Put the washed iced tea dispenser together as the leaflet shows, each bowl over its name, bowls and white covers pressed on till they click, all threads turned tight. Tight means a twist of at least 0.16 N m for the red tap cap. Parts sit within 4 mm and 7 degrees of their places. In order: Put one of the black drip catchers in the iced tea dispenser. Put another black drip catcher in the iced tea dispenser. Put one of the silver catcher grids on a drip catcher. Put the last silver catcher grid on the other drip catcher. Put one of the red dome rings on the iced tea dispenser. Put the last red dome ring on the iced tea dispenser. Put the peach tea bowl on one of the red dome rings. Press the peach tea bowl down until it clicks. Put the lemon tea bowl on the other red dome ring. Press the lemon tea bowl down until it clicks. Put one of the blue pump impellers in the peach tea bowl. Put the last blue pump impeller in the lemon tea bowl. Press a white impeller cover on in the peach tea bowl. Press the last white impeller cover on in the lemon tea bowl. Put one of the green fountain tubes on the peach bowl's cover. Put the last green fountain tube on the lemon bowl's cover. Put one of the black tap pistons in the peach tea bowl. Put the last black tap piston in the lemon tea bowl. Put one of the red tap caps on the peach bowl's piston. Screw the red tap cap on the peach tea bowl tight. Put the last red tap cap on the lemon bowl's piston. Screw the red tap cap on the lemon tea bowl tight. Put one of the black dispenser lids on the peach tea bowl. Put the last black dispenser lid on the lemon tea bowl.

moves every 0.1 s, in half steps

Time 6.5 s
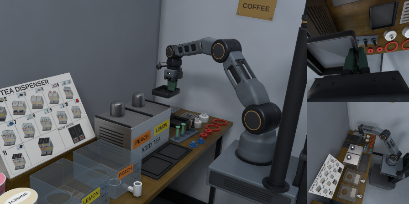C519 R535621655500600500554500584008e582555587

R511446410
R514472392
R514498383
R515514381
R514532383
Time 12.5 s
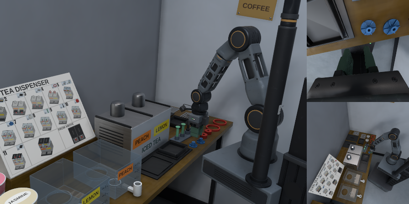C519 R566661606499600500561501579028e594540570

B500500419
B500500421
B500500425
B500500432
B500500440
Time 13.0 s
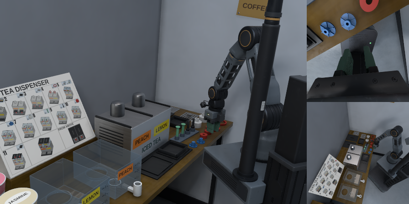C519 R586661619499600500579501562028e606540578

B500500449
B500500459
B500500471
B500500484
R497500500 B503500494
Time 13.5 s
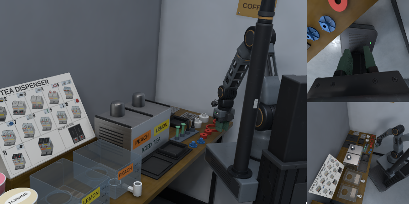C519 R598661624499600500587501550028e612540580

B513500500
B528500501
B543500501
B552500500
B555500500
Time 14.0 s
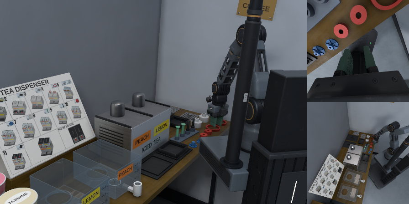C519 R593661642499600501586501550028e608540596

B551500500
B540500500
B525500500
R502498496
hold
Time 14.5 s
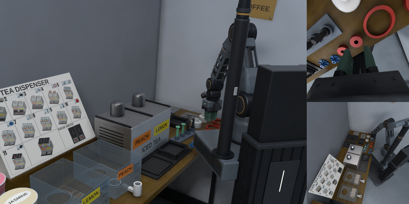C519 R589661656499600500586501550028e604540613

hold
hold
R498484501500498500500
R491464502500494500500
R472450508500490500500
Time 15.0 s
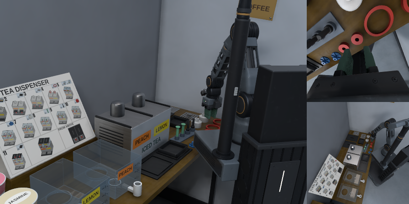C519 R589657656499600501586501552028e604538610

R452450514500486500500
R424464522500480500500
R402482530500476500500
R391502534499472498500
R388516534500470500500
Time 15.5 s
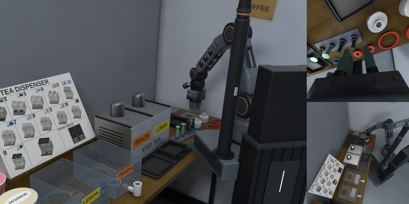C519 R568649663500600500574500567028e597540610

R389532533500468500500
R394544532500470500500
R411558525500476500500
R433566520500482503500
R462560511500486503500
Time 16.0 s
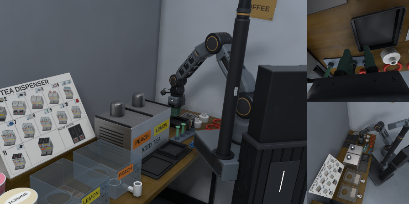C519 R542663670500600500555500583028e581553622

R484548506501492502500
R496526501
hold
hold
hold
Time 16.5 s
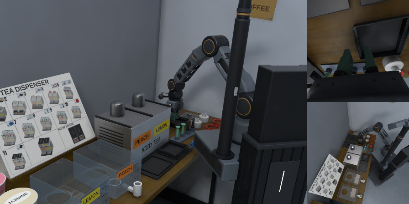C519 R541668670500600500553500585028e578557625

R501516502
R500530503
R498540501
R498540501
R500532500
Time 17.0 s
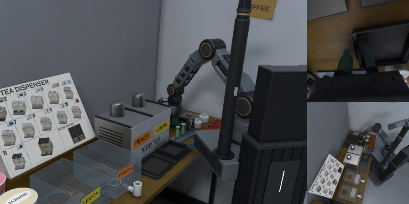C519 R541675671500600500553500585028e576561628

R500522500
R500510500
R500504500
hold
R502500499499500498472
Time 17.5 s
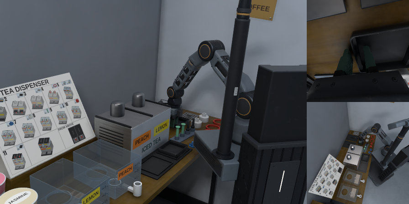C519 R541678671500600500553500585028e575563629

hold
hold
hold
hold
hold
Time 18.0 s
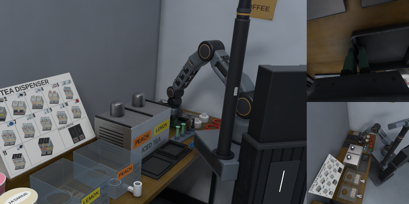C519 R541678671500600500553500585009e575563629

hold
hold
hold
hold
R500480500
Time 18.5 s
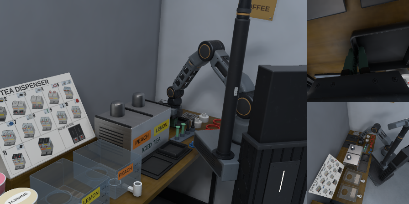C519 R541678671500600500553500585008e575563629

R500456500
R502424493
R505402481
R508396457
R514404433
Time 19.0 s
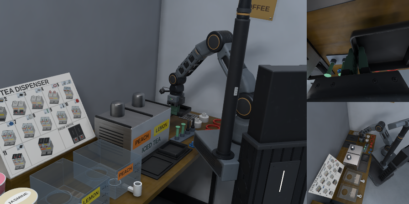C519 R542656664500600500553500585008e581551619

R521426410
R527450392
R528474380
R527488376
R525496374
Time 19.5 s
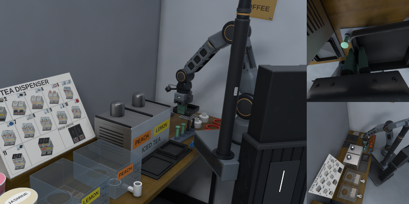C519 R549646635500600501553500585008e593537599

R521498373
R510498372
R496498373498500501500
R478498377
R464498379
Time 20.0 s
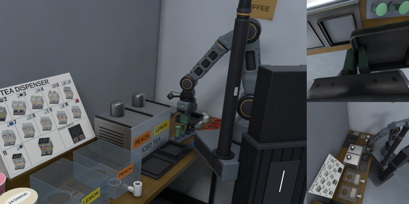C519 R548646602500600501554500584008e601533585

R448498385
R434498391
R424498397
R416500400
R416506403
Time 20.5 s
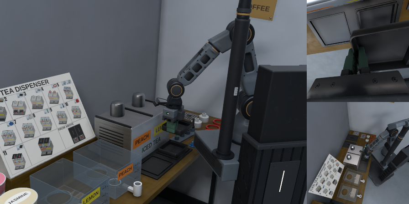C519 R532645577500600501554500584008e591535579

R418520405
R425544414
R435568426
R455586446
R472594466
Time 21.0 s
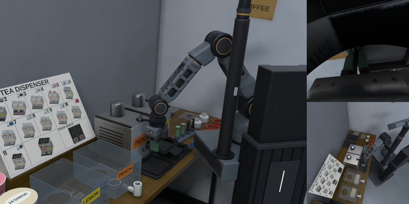C519 R513660556500600500553500585008e570546570

R486580483
R494556492
R499528498
R500510500
hold
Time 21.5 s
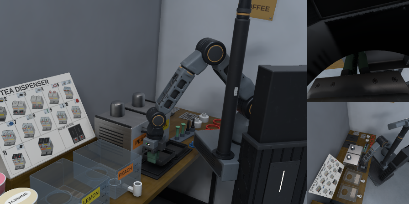C519 R512670555499600500553501585008e562553567

hold
R493504488
R485508476502500499500
R479512468
R478514471
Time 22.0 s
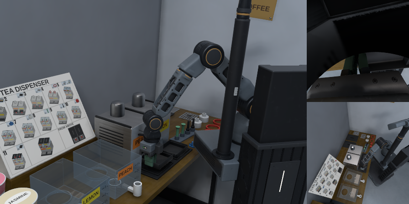C519 R508672550500600501554500584008e560556565

R487518482
R495518491
R499516498500500500500
R500512500
R500508500
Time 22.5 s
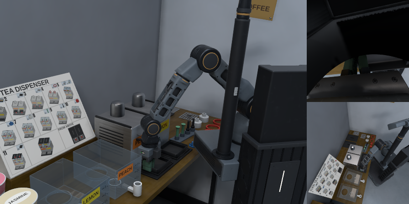C519 R507676548501600500553499585008e557560563

hold
hold
R500502500500500500510
R501502502500500500508
hold
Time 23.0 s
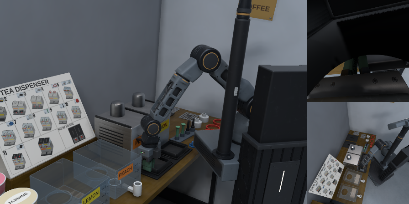C519 R507676548500600500553500585008e557560563

hold
hold
hold
R500492500
R500472500
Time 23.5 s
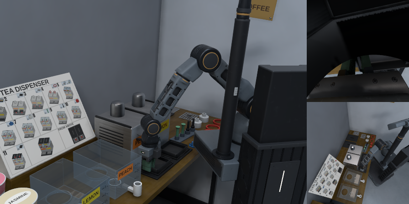C519 R507675548500600500553499585016e557560563

R505446506500500500510
R516426516
R534422534
R558434556
R577454574
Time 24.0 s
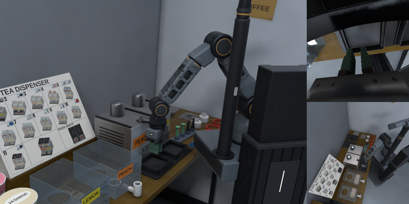C519 R514659555500600500553500585016e569547569

R588472583
R590486589
R590494594
R585496598
R579496603
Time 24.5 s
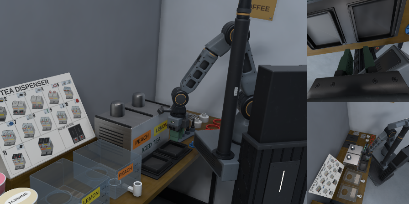C519 R539655581500600500553500585026e587537579

R570496608502498499500
R561498613
R551498619
R542496624
R531496628
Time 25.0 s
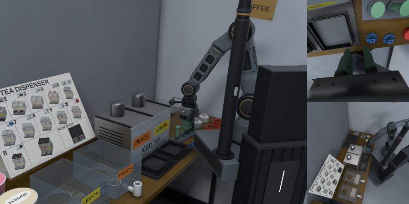C519 R553654612500600499553500585026e596534589

R524496628
R520496630
R520496630
R521498631
R521498631
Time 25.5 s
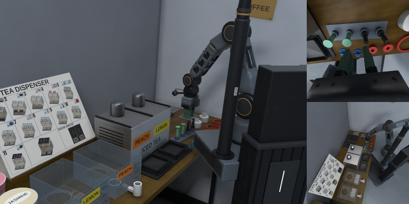C519 R558652642500600500553500585026e594538602

R520498630502498499500
R520496630
R521496631
R521498631
R521500631
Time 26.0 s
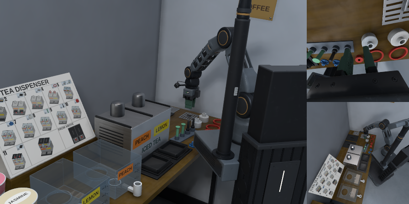C519 R564651679501600500552500586026e593546620

R520502630
R520514627
R519532622
R515552605501500502500
R512572576
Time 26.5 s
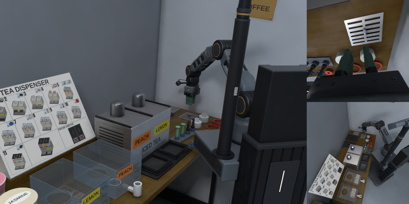C519 R568658709500600499552500586026e593563639

R509576548
R504566523
R499542508
R500520503
hold
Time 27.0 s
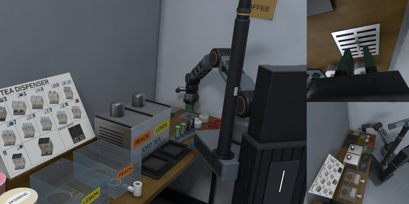C519 R569670713500600500552500586026e592574646

R500500500
hold
R500510500
R501532502500498500500
R503544500
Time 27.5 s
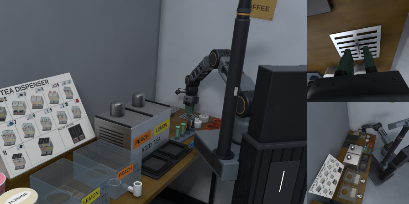C519 R569673713500600500551500586026e591576647

R502540499
R500524500
R500510500
hold
R500500500500500500474
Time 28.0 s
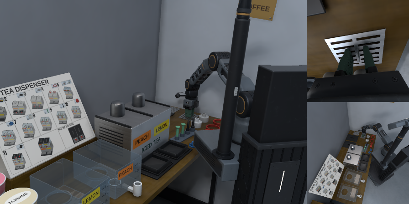C519 R569678713500600500551500586026e591579648

hold
hold
hold
hold
hold
